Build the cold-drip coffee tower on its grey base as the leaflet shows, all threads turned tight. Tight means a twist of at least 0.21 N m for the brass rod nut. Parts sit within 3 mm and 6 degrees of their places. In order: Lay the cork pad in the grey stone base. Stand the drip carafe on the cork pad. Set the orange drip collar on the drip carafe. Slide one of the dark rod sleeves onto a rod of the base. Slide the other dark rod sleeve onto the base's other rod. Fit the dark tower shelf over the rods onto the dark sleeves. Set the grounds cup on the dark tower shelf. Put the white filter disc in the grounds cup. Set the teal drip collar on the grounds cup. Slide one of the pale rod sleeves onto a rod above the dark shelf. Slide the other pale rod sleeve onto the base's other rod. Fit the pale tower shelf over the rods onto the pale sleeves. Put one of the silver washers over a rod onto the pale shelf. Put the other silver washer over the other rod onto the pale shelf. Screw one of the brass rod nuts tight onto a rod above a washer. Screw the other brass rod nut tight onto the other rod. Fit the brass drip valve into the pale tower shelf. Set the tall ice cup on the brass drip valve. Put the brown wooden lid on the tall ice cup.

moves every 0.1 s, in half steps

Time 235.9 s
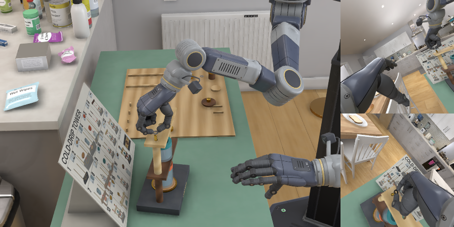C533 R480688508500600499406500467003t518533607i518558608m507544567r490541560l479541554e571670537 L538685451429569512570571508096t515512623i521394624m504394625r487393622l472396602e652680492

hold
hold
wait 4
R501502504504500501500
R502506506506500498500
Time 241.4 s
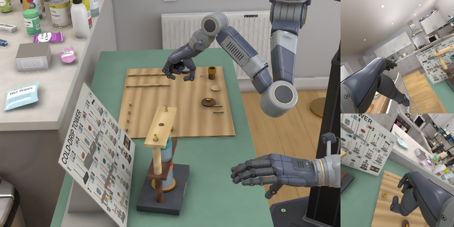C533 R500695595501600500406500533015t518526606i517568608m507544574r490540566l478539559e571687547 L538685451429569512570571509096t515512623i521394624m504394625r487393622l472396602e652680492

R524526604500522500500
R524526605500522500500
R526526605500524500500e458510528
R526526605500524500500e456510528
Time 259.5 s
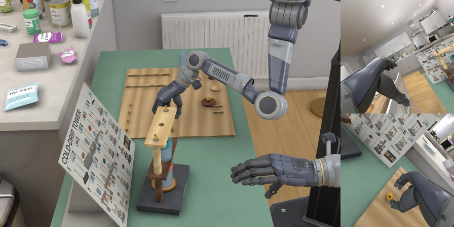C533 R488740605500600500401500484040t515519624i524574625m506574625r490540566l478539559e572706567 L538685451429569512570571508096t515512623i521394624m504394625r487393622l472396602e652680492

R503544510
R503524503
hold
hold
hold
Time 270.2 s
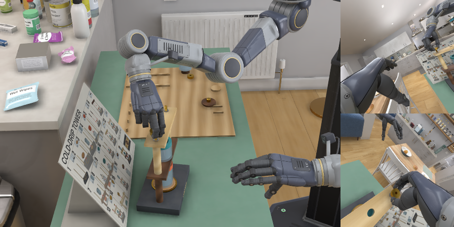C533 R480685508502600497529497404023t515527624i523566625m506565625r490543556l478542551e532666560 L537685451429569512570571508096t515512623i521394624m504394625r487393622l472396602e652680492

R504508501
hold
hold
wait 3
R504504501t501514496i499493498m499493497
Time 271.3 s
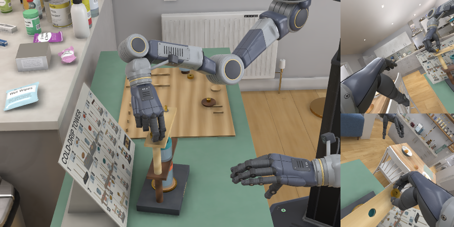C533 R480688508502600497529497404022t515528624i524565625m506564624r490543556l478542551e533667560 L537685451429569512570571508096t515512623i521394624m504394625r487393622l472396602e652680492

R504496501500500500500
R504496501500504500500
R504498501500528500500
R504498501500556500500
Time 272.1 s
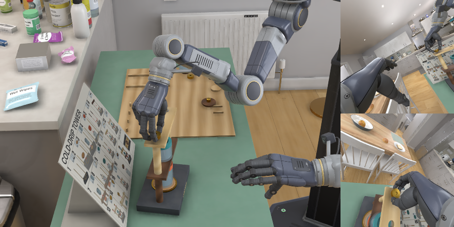C533 R481688508500600496442497419022t514528624i524565625m506565625r490543556l478542551e547684556 L537685451429569512570571509096t515512623i521394624m504394625r487393622l472396602e652680492

R504498499502612499500
R504498499502610499500
R504498499500610500500
R504498499502612499500
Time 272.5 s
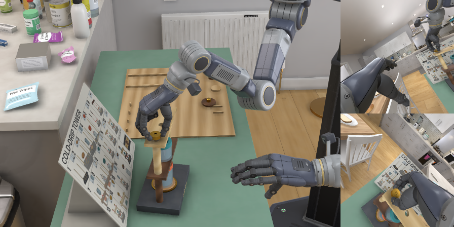C533 R480688508499600496401498489022t514528624i524565625m506565625r490543556l478542551e556685551 L537685451429569512570571508096t515512623i521394624m504394625r487393622l472396602e652680492

R504498499502612499500
R504498499503608501500
R504498499504592501500
R504498499502574499500
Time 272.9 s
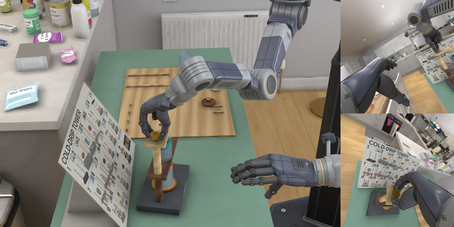C533 R480688508497600499420498560022t514528624i524565625m506565625r490543556l478542551e555672544 L537685451429569512570571508096t515512623i521394624m504394625r487393622l472396602e652680492

R502498499499566498500
R504498501501550497500t504518495i498491497m500489495
R504498501502522499500
hold
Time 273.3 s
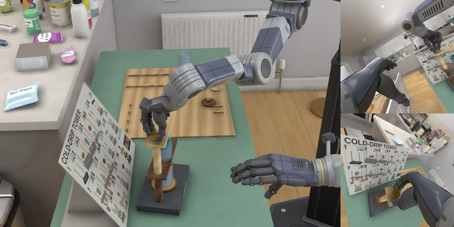C533 R480688508497600500440498580022t514528624i523565625m506565625r490543556l478542551e550658542 L537685451429569512570571508096t515512623i521394624m504394625r487393622l472396602e652680492

hold
R504498501499498496500t503514496i499493498m500491497
R503498501496494495500t501505499i500497499m500497499
R503498503496472495500t500499500i500501500m500501500
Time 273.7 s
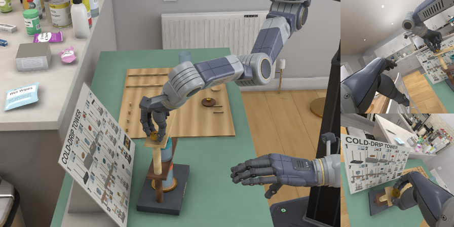C533 R480688508499600498437501577023t515528624i524566625m506566625r490543556l478542551e550659542 L537685451429569512570571508096t515512623i521394624m504394625r487393622l472396602e652680492

R504498501499444496500t499498500i500502500m500502500
R503498501499420496500t499497500i500503500m500503500
R503500503498404494500t499496500i500504500m500504500
R503498503499398498500t500496500r500500503l500498504
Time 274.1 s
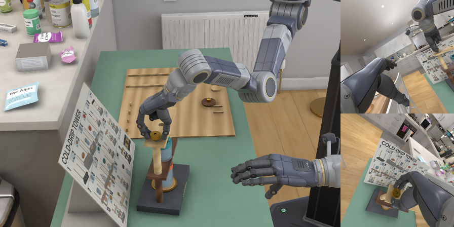C533 R481688507504600498403504525031t514524624i524570625m506570625r490543556l478542551e555675545 L538685451429569512570571509096t515512623i521394624m504394625r487393622l472396602e652680492

R501498504500396500500m501502500r500499504l500499503
R501498504501396502500t501499500r500498507l501498506
R501498504501396502500r500499504
R501498502500396500500r500501503l500500503
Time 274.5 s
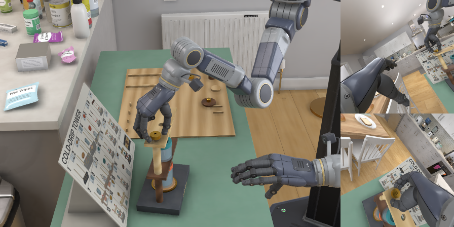C533 R481688508503600502414503449034t515522624i524571625m506572625r490541563l479539557e554683551 L538685451429569512570571509096t515512623i521394624m504394625r487393622l472396602e652680492

R503500501500396500500r500500502l500500502
R503500501498396501500r500500502
R503500501500396500500
R501498504500396500500r500499501l501500501e441442512
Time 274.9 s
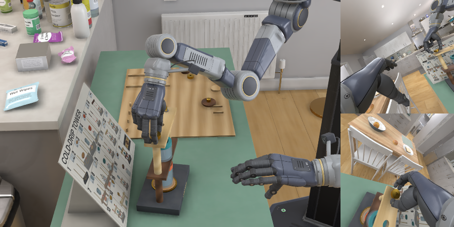C533 R480688508500600503476503403034t515522624i524571625m507572626r490541565l478539559e544679555 L537685451429569512570571509096t515512623i521394624m504394625r487393622l472396602e652680492

R503498503499398498500r500499501
R505496503499408498500
R503496503500420500500r500500501
R503498503498434501500
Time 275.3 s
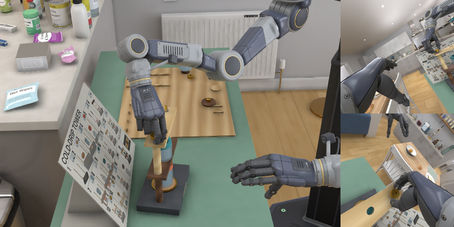C533 R480688508499600503541503409034t515522624i524571625m507572625r490540566l479539559e532664559 L537685451429569512570571509096t515512623i521394624m504394625r487393622l472396602e652680492

R505498503498462501500
hold
hold
Rt500501500i500499500m500499500
R503498501500502500500t500505500i500495500m500495500
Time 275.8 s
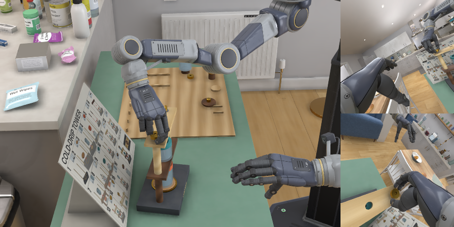C533 R480688508498600502550503414034t515523624i524571625m507572625r490540566l479539559e529658560 L537685451429569512570571508096t515512623i521394624m504394625r487393622l472396602e652680492

R503498503500504500500
Rt500505500i500495500m500494500
R504498501500502500500t500501500m500497500
R504498501500504500500t501511497i499495498m500495498r500500499l500500499
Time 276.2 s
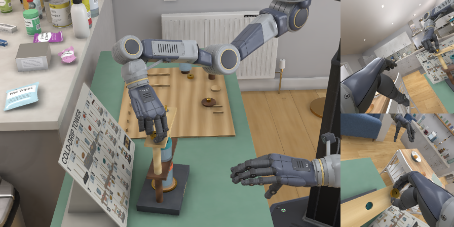C533 R480688508499600502549503413026t515526625i524566626m507566626r490540566l479539559e529659560 L537685451429569512570571508096t515512623i521394624m504394625r487393622l472396602e652680492

R505500503500508500500t502522493i499490497m499491496r500500497l500500497
R505500503500528500500t503529490i498487496m499488495
R504498501500552500500r500500497
R504498501500576500500t504528490i498486496m500487495r500500497l501501498
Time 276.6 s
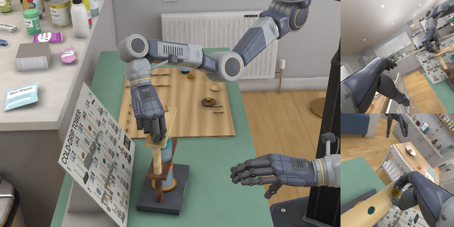C533 R480688508499600502528502404022t514528624i524565625m506565625r490540563l479539557e533666559 L537685451429569512570571508096t515512623i521394624m504394625r487393622l472396602e652680492

R504498499502594499500t505527490m500488495l501501498
R504498499502600499500t505525491i498487496r500500497l501501498e560558477
R504498501500602500500t505523492i498489496m500489496l500500498
R504498501500602500500t505522493i498490497m500490496r500501497l500500498
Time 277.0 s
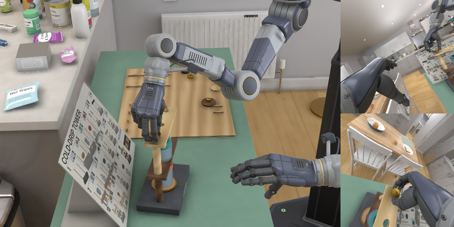C533 R480688508502600502456503410021t513529624i525564625m506565625r490540560l479540554e546680555 L537685451429569512570571509096t515512623i521394624m504394625r487393622l472396602e652680492

R504498499502602499500t505520494m499491497l500500498
R504498499502602499500t506519494i498490497r500501498l500501498
R504498501502602499500t506518495r500501498
R504498501502602499500i498491497m500492497l500501499
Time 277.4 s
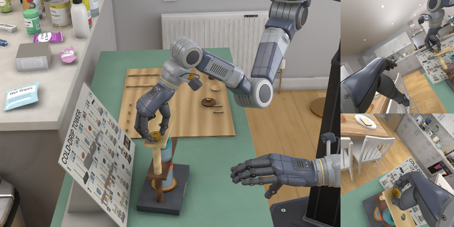C533 R480688508504600500406504466022t514529624i525565625m505565625r490541557l478541552e555683551 L537685451429569512570571508096t515512623i521394624m504394625r487393622l472396602e652680492

R504498499502602499500t504517495r500501499
R504498499502602499500
R502498499502600499500
R503498501502590499500t504519494i498489497m500491497r499501499
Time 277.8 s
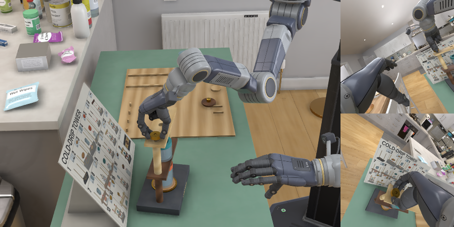C533 R480688508504600497409505541022t515528624i524565625m506565625r490542556l478542551e555674545 L538685451429569512570571508096t515512623i521394624m504394625r487393622l472396602e652680492

R503498501502580499500
R503498501502566499500
R503498501502534499500
hold
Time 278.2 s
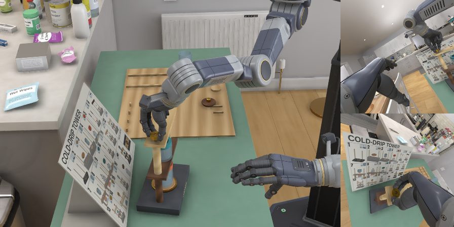C533 R480688508502600497437504577022t515529624i524565625m506565625r490543556l478542551e550660542 L538685451429569512570571509096t515512623i521394624m504394625r487393622l472396602e652680492

hold
Rt503516495i498490497m500492497
R503498501500494500500t501507498i499496499m500497499
R503498501500472500500t500499500i500501500m500501500
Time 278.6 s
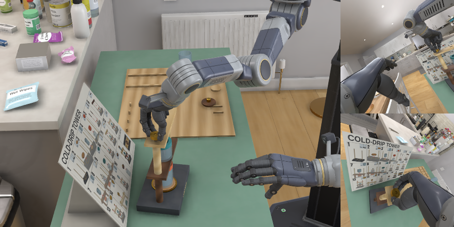C533 R480688508502600497435504576022t515528624i524565625m505565625r490543556l478542551e550660542 L538685451429569512570571509096t515512623i521394624m504394625r487393622l472396602e652680492

R503498501500448500500t500498500i500502500m500502500
R503500501498422501500t500497500i500503500m500503500
R503500501500404500500t500497500i500504500m500504500
R503498503500398500500t500496500i500504500m500504500r500499504l500499502
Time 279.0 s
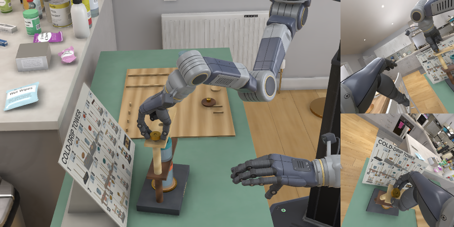C533 R481688508504600498405504531029t515525624i524569625m505569625r490543556l478542551e555676546 L538685451429569512570571509096t515512623i521394624m504394625r487393622l472396602e652680492

R503498503501398502500i500502500m501502500l501498505
R501498504501398502500r500498507l500499504
R501498502500398500500e485512519
R501500502500398500500r500501503l500500502
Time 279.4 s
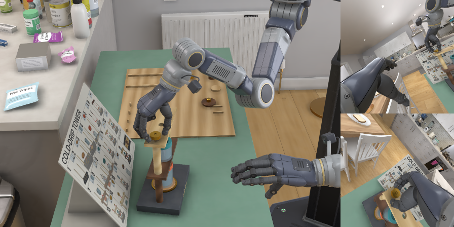C533 R481688508503600501410504456034t515522624i524571625m506571625r490541563l478540556e554683551 L538685451429569512570571508096t515512623i521394624m504394625r487393622l472396602e652680492

R503500501500398500500i499500500r500500502
R503498503498396501500r500500502
R503498503498396501500r500499502l501500502
R501500502500398500500
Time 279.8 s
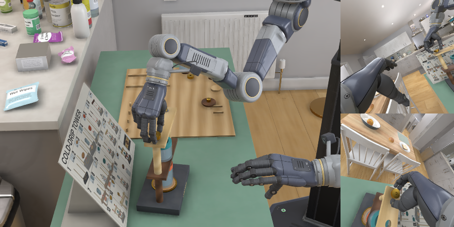C533 R481688508501600503468503405034t515522624i523571625m506571625r490541565l478540557e544679555 L537685451429569512570571509096t515512623i521394624m504394625r487393622l472396602e652680492

R503498501500400500500
R505498503499408498500l500499501
R505498503500418500500
R504498505500434500500
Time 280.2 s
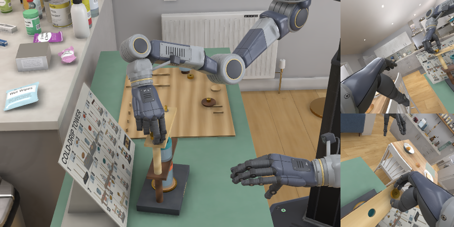C533 R480688508499600503536503407034t515522624i523571625m506571625r490540566l478539559e532664559 L537685451429569512570571509096t515512623i521394624m504394625r487393622l472396602e652680492

R504498505500466500500
hold
hold
Rt500502500i500498500m500497500
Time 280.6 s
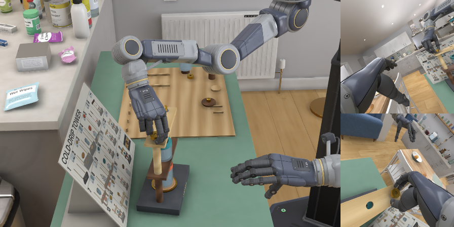C533 R480688508498600503550503413034t515522624i523571625m506571625r490540566l478539559e529659560 L537685451429569512570571508096t515512623i521394624m504394625r487393622l472396602e652680492

R504498501500502500500t500504500i500495500m500495500
R504498501500504500500t500504500m500495500
R504498501500504500500t500504500i500495500m500495500
R504498501500504500500t500504500i500495500m500496500
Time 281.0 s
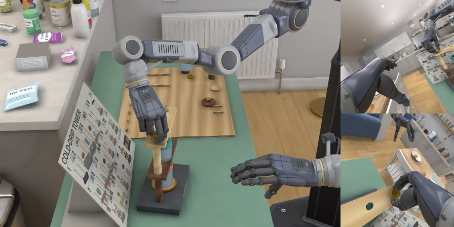C533 R480688508499600503548503412026t515525624i523566626m506566626r490540566l478539559e530660560 L537685451429569512570571508096t515512623i521394624m504394625r487393622l472396602e652680492

R505498503500508500500t501505499i500498499m500497499
R503498503500528500500t502517495i499493497m500493496r500500498l501501498
R503498503500552500500t503527491i498488496m499488494r500500497e533552484
R504498501500576500500t504527490i498487496m499487494l501501497
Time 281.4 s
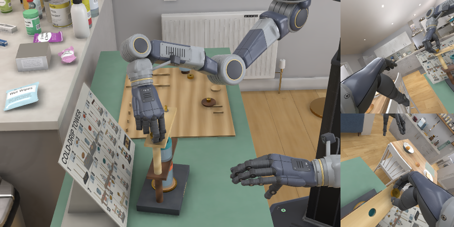C533 R480688508500600503521503402022t514528624i523565625m506565625r490540564l479540557e534667558 L537685451429569512570571509096t515512623i521394624m504394625r487393622l472396602e652680492

R504498501500592500500t504527490i498486496m499486494r500500497
R504496501500600500500t504527490r500500497l500500498
R504496501500602500500i498485495l500500498
R504498501502602499500t503525491i498486496r500500497l500500498e554532479
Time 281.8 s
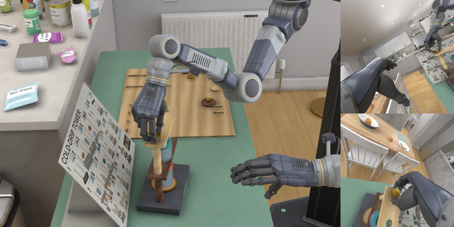C533 R480688508502600502448503415022t515529624i524565625m506565625r490540561l479540555e546681555 L537685451429569512570571508096t515512623i521394624m504394625r487393622l472396602e652680492

R504498501502602499500
R504498501502602499500t503523492i498487496m500487495r500501497l500501498
R504498501502602499500t503521493m500488496l500501498
R504498501502600499500i498488496r500501498l500501498
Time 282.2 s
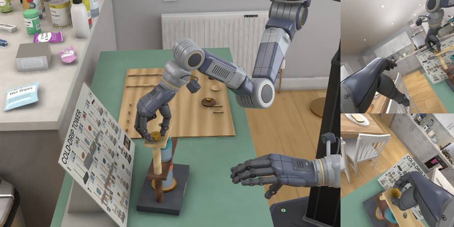C533 R480688508504600499403504476022t515529624i524566625m506565625r490541558l478541552e555683551 L537685451429569512570571508096t515512623i521394624m504394625r487393622l472396602e652680492

R504498501502600499500t502520494r500501498
R504498501502602499500t502519494m500489496l500501499
R504498501504600499500r500502499
R504498501504592499500i499489497
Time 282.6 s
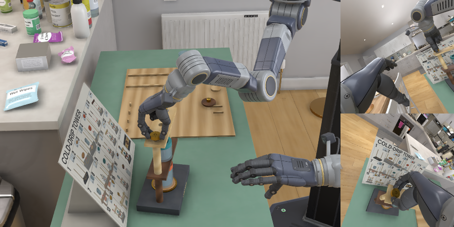C533 R480688508503600497413504549022t515528624i524565625m506565625r490543556l478542551e555674545 L537685451429569512570571508096t515512623i521394624m504394625r487393622l472396602e652680492

R504498501502582499500
R504496501502564499500
R504496501502534499500
hold
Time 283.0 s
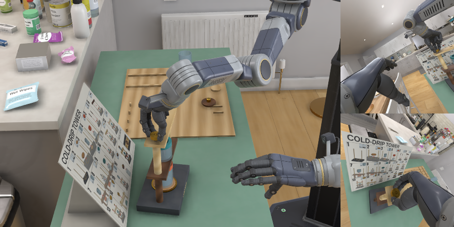C533 R480688508502600497437503578022t515528624i524565625m506565625r490543556l478542551e550660542 L537685451429569512570571508096t515512623i521394624m504394625r487393622l472396602e652680492

hold
R503498503497498499500t502517495i498491497m500491496
R503498503497492499500t501507499i499496499m500496499
R504496501500470500500t500499500i500501500m500501500
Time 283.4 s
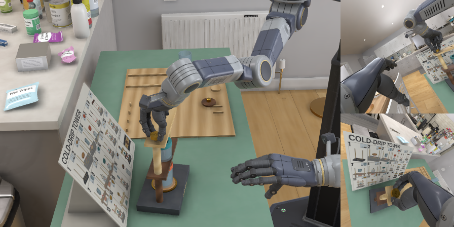C533 R480688508503600496433505574023t516527624i524566625m506565625r490543556l478542551e550661542 L537685451429569512570571509096t515512623i521394624m504394625r487393622l472396602e652680492

R504498501500446500500t500499500i500502500m500502500
R504498501500422500500t499497500i500503500m500503500
R503498501501406502500t499496500i500503500m500504500
R503500501501398502500i500503500
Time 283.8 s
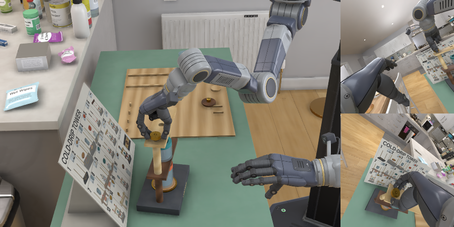C533 R481688508504600499402504522031t515524624i524570625m506570626r490543556l478542551e556676545 L538685451429569512570571509096t515512623i521394624m504394625r487393622l472396602e652680492

R503500501501396502500m500503500
R501498504500398500500t500499500m500501500r500499502l500499501
R499498504500398500500r500498504l501498503
R501498502498396501500r500499503l500499502
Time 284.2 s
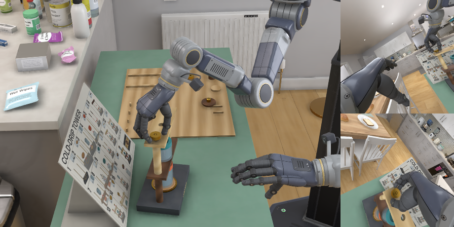C533 R481688508503600502416504446034t515523624i524571625m506571626r490541559l478541553e554683551 L538685451429569512570571509096t515512623i521394624m504394625r487393622l472396602e652680492

R501500502498396501500r500499506l501499505e465486515
R501498504500398500500i499500500r500499505
R503498503500398500500r500499505l500499502
R503500501500396500500l500500502
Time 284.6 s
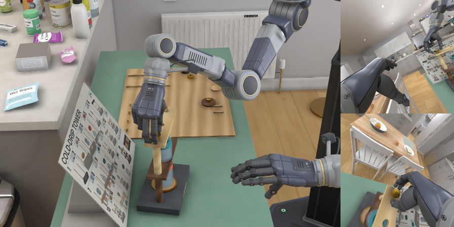C533 R480688508500600503478503403034t515523624i524571625m506571626r490540564l478540557e545678555 L538685451429569512570571509096t515512623i521394624m504394625r487393622l472396602e652680492

R503500501500398500500r500500502
R503498503499410498500
R503496503499422498500l500500501
R505496503500434500500
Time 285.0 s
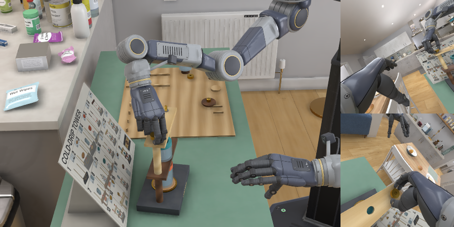C533 R480688508499600503542503409034t515523624i523571625m506571626r490540566l478540558e532664559 L537685451429569512570571509096t515512623i521394624m504394625r487393622l472396602e652680492

R506498505498462501500
hold
Rl501499501
hold
R504498501t500504500i500495500m500494499
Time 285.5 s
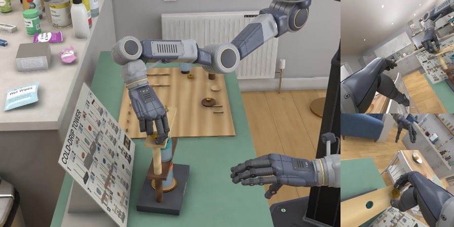C533 R480688508498600502551502414034t515523624i523571625m506571626r490540566l479539559e529658560 L537685451429569512570571508096t515512623i521394624m504394625r487393622l472396602e652680492

R504498501500502500500
Rt500504500i500495500m500495500
R505498503500504500500t500499500i500495500m500496500
Rt501506499i500497499m500498499
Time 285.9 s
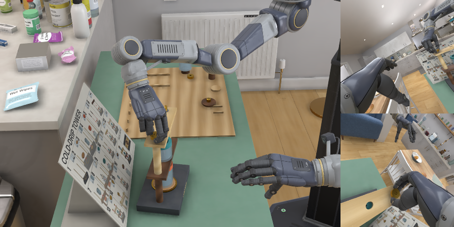C533 R480688508499600502550502413026t515525624i524566626m506566626r490540566l479539560e529659560 L537685451429569512570571508096t515512623i521394624m504394625r487393622l472396602e652680492

R503498501500504500500t502518495i499493498m500493497r500500497l500500498
R503498503500510500500t503529490i498489496m500489495
R505498503500530500500t503528490i498488496m500488495r500500497l501500497
R504498501500554500500t503528490i498486495m500486494r500500497l501501497
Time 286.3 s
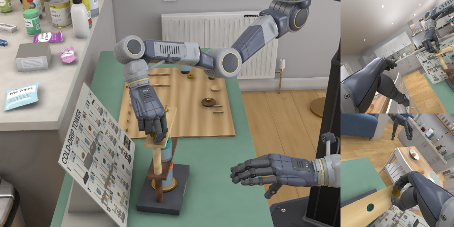C533 R480688508499600502539502408022t515528624i523565625m506565625r490540563l479539557e531663559 L537685451429569512570571508096t515512623i521394624m504394625r487393622l472396602e652680492

R504498499502578499500e550564478
R504498501502596499500t504527491r500500497l500500498
R504498501500602500500t504526491i498488496m499487495r500500497l500500498
R503498501500602500500t504524492i498489497m499488496l500500498
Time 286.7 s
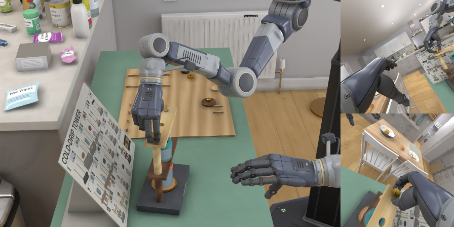C533 R480688508501600502473503404021t514528624i524564625m507565625r491540560l479539554e544678555 L537685451429569512570571509096t515512623i521394624m504394625r487393622l472396602e652680492

R503498501502602499500t504522493r499501497l500501498
R504498501502604499500t504521493i498490497m499489496l500501498
R504498501502604499500t504519494
R503498501502602499500t504518494m500489496r500501499l500501499
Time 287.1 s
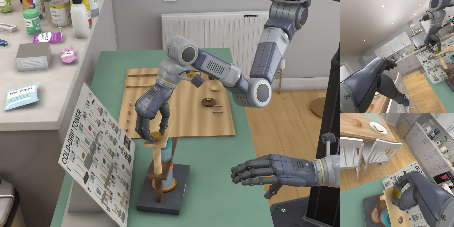C533 R481688508504600500413503451022t514529624i524565625m505565625r490541557l479541552e554684552 L537685451429569512570571509096t515512623i521394624m504394625r487393622l472396602e652680492

R503498501502602499500t504518495i499490497m500490496
R504498501502604499500r500502499
R504498501502604499500
R504498501502600499500
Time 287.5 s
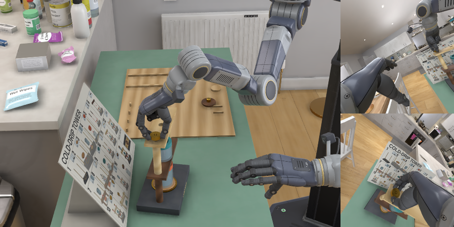C533 R480688508504600497404504526022t515528624i524565625m506565625r490543556l478541551e556677546 L537685451429569512570571508096t515512623i521394624m504394625r487393622l472396602e652680492

R504498501502588499500
R503498501502578499500
R503498501501564497500
R505498503501534497500
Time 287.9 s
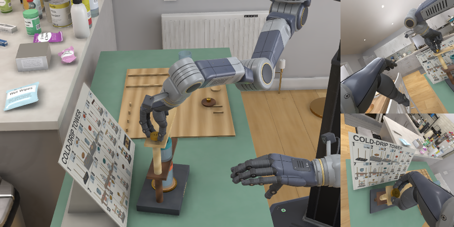C533 R480688508502600496435504576022t515528624i524565625m506565625r490543556l478541551e550661542 L538685451429569512570571509096t515512623i521394624m504394625r487393622l472396602e652680492

hold
R503498503500500500500
hold
Rt501511497i499494498m500494498
R504498501500498500500t500502500i500499500m500499500
